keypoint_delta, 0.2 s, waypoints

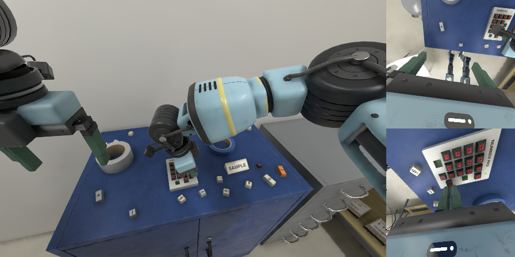R -1 391 276, 28 96 7, -24 0 97, 6. L -224 202 167, 0 100 0, 99 0 11, 110. Base. Camera 433, 0 62 79, 100 0 0

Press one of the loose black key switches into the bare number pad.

R500501500501499495499499504 L500500500
